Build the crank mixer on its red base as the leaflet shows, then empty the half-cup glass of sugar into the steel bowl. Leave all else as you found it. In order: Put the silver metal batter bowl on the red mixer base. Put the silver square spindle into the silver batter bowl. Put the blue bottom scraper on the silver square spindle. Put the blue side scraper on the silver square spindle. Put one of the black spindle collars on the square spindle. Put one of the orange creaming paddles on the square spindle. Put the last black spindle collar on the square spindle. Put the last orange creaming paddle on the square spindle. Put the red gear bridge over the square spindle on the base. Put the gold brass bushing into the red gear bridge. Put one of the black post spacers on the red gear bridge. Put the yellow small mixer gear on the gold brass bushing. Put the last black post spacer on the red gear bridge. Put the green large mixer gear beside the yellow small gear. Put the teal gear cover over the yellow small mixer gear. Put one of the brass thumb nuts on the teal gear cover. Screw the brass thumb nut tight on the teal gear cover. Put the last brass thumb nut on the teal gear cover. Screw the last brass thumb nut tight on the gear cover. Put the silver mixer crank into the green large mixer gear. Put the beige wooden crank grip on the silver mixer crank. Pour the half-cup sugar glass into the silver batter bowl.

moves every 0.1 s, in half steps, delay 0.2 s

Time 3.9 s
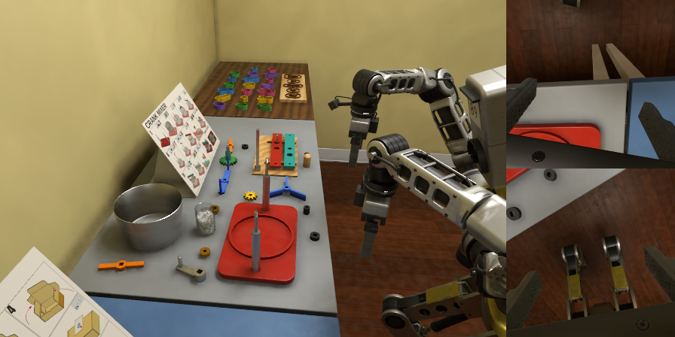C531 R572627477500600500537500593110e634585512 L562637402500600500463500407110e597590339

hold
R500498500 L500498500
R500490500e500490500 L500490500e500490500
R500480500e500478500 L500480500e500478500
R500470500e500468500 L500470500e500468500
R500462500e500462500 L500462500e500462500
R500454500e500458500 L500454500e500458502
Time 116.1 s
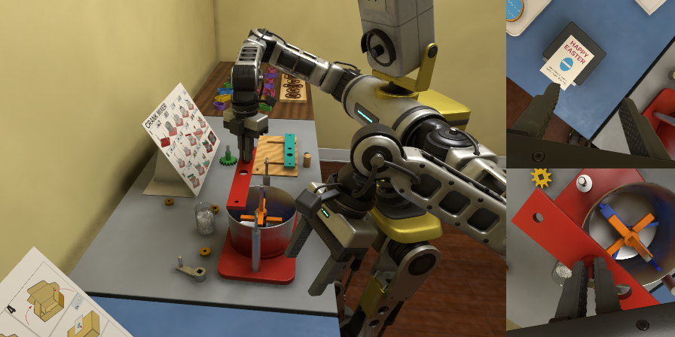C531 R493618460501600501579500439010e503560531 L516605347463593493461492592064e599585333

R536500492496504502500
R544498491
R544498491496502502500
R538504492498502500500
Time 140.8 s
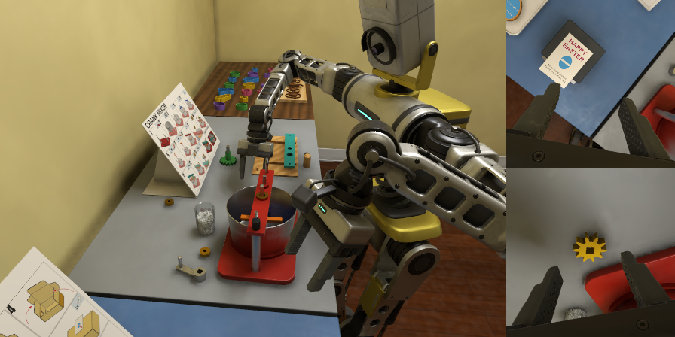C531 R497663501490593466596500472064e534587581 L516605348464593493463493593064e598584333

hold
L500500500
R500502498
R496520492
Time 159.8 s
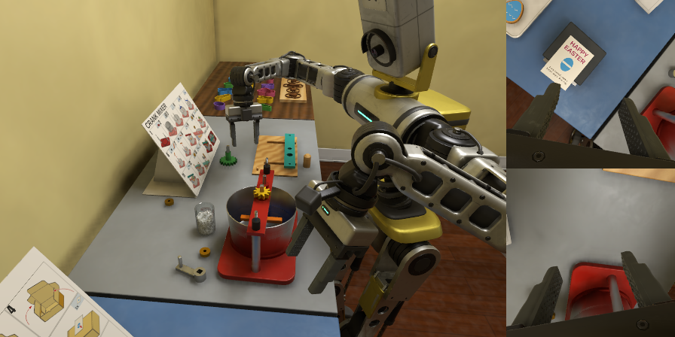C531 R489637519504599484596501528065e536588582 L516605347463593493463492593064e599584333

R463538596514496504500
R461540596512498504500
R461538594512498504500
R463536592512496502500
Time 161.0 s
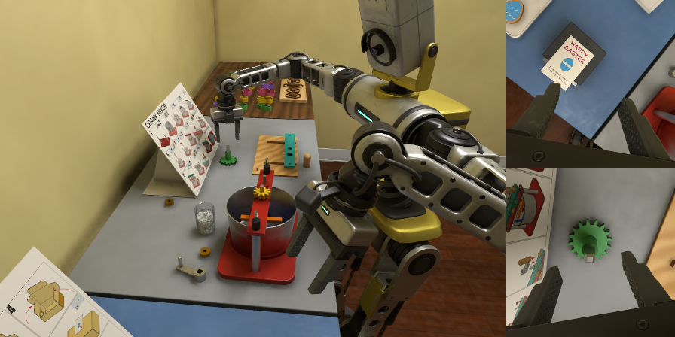C531 R474653558500600500595500533065e540589584 L516605347463593493463493593064e599584333

R498574500
R498570498500500502500
R500556500
R500538500
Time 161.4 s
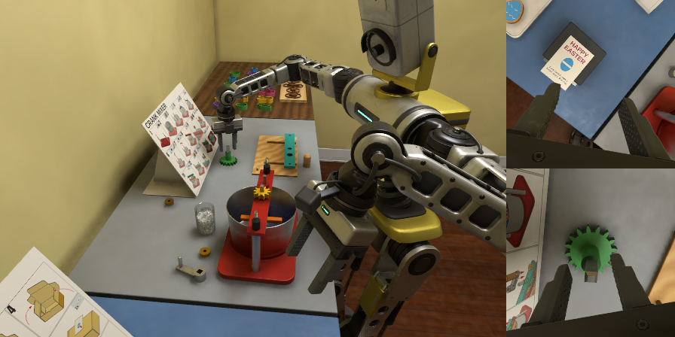C531 R474667558500600500595500533043e538592583 L516605347463593493463493593064e599584333

R500520500
hold
hold
hold
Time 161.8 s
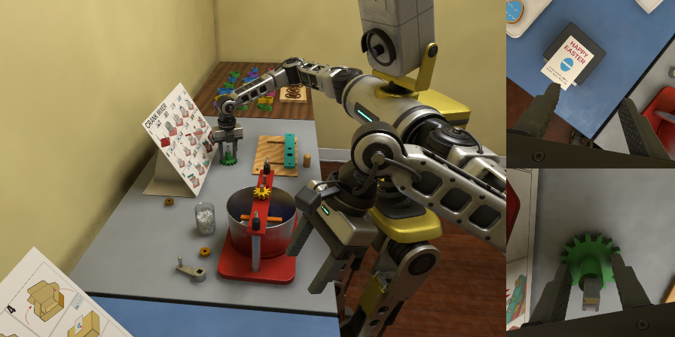C531 R474672558500600500595500533043e537593582 L516605347463593493463493593064e599584333

R500500500500500500460
R500500500500500500460
R500500500500500500472
hold
R500486496
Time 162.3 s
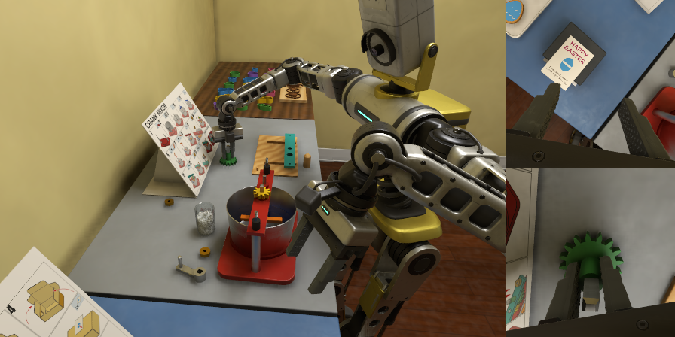C531 R474672558499600500595500533021e537593582 L516605347463593493463493593064e599584333

R500462492
R494446472
R489448440
R485458414
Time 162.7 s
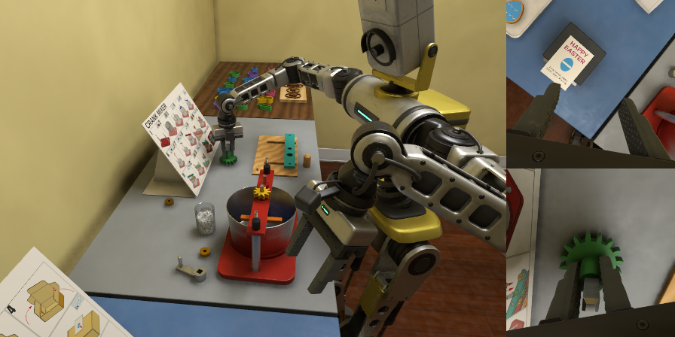C531 R473667556499600500595501532021e538592583 L516605347463593493463493593064e599584333

R483462404
R485462400500498500500e448496467
R491462398
R499462398
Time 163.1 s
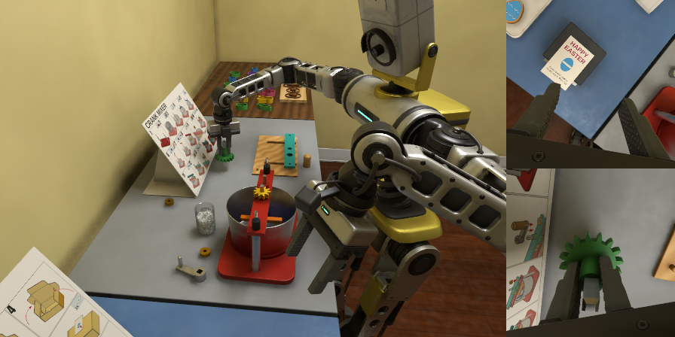C531 R471659541499600501595500533021e531593579 L516605347463593493463493593064e599584333

R507462400
R517458402498498500500
R525456404
R531456408
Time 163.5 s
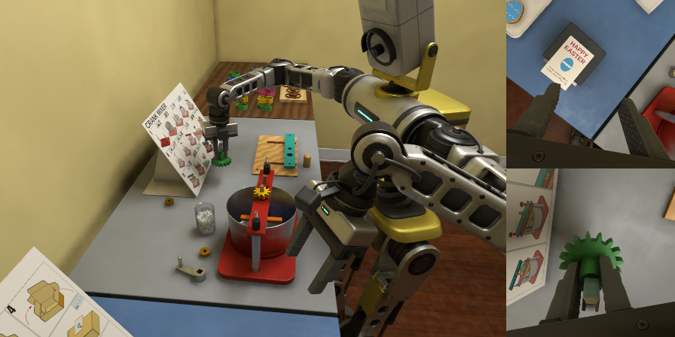C531 R470651519499600501594500533021e520592571 L516605347463593493463493593064e599584333

R537456410e462482458
R541454410500498500500
R545454413
R549456415
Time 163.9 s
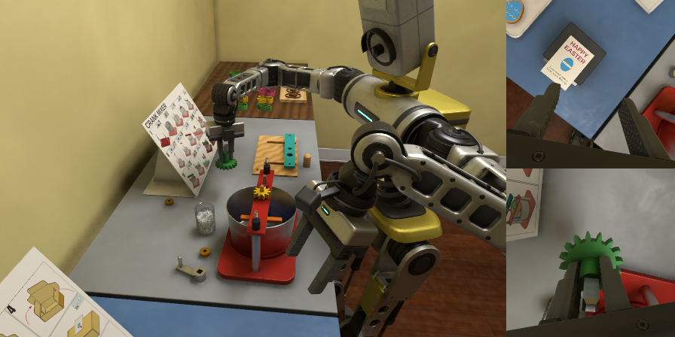C531 R478640496499600500594501534021e510588559 L516605347463593493463493593064e599584333

R549456417500498498500
R549454417
R549454417
R545460425
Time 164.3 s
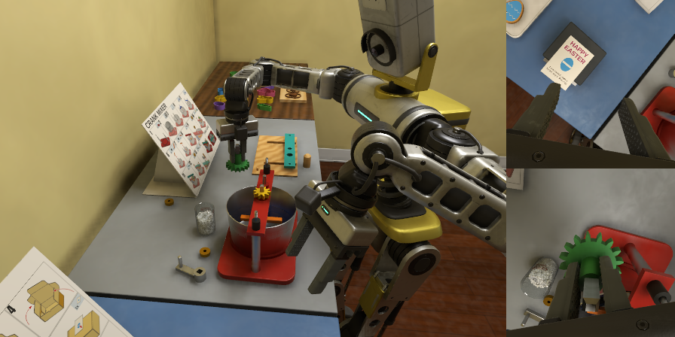C531 R489630477499600501593500536021e502584545 L516604347463593493463493593064e599584333

R537470438
R522480460
R510490484
hold
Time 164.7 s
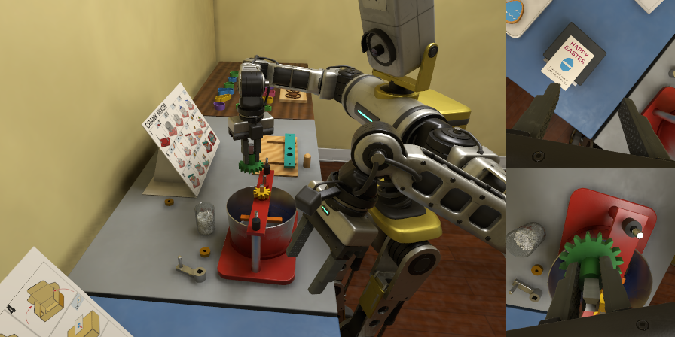C531 R498622463499600501593500536021e499580532 L516605347463593493463493593064e599584333

hold
hold
R514502490
R530504480500498500500
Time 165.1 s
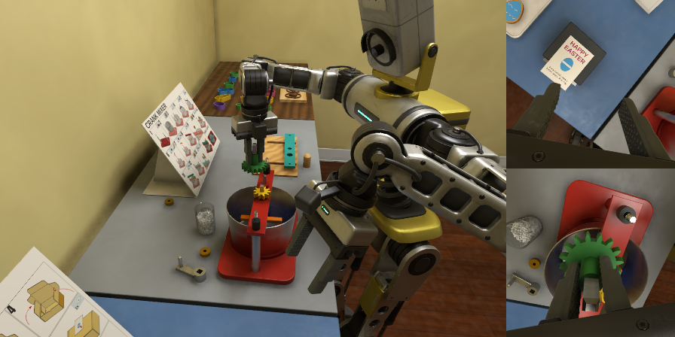C531 R499621462500600501593500536021e499580532 L516605347463593493463493593064e599584333

R534508478
R528512482
R514514490
R504512496e500498500
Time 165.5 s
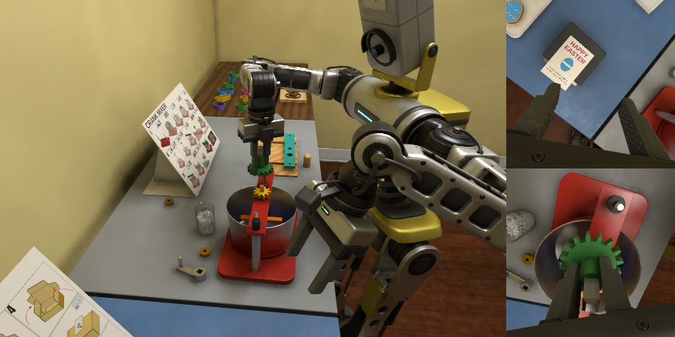C531 R504623458499600501593500537021e498581528 L516605347463593493463493593064e599584333

R502512500
R500512502
R500508500
hold
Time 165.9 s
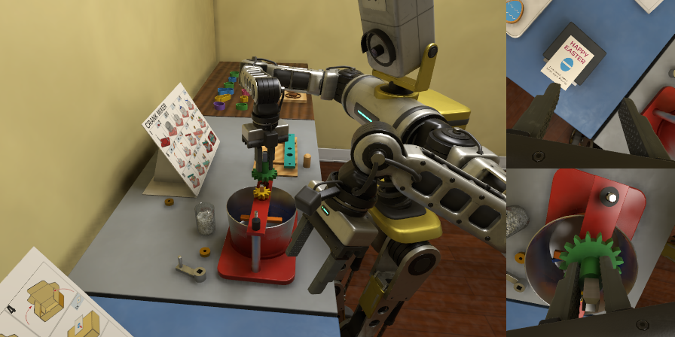C531 R506626457500600501593500537021e498581528 L516605347463593493463493593064e599584333

hold
R500512500
R500526500
R498526500
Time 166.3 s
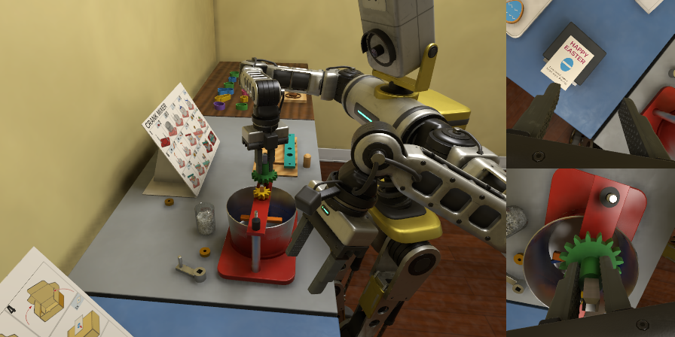C531 R506627457499600500593500537021e498582528 L516605347463593493463493593064e599584333

R500520500
R500510500
hold
hold
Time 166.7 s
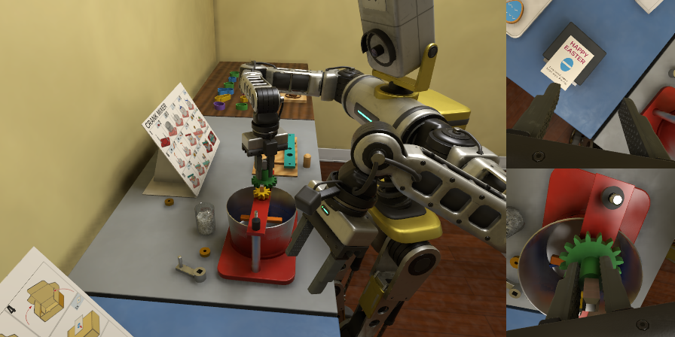C531 R506632457500600501593500537021e498584528 L516605347463593493463493593064e599584333

R500500500500500500540
R500500500500500500540
R500500500500500500540
R500500500500500500510
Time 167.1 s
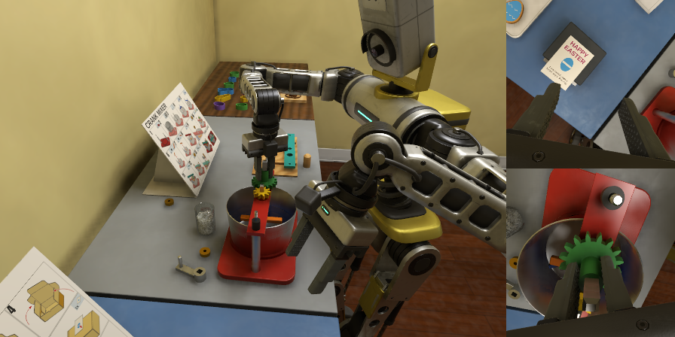C531 R505632457500600501593500537054e498584528 L516605347463593493463493593064e599584333

hold
hold
R500486500
R500462500
R500440500
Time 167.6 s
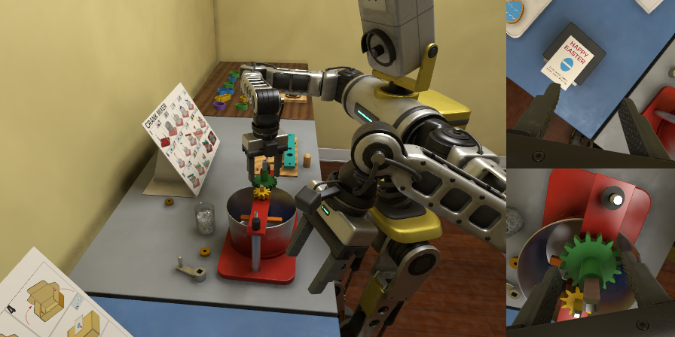C531 R506631457500600501593500537064e498583528 L516605347463593493463493593064e599584333

R500430500
R500432502500502500500e504460500
R502442508500504500500e510448508
R502466526500506500500e512462528
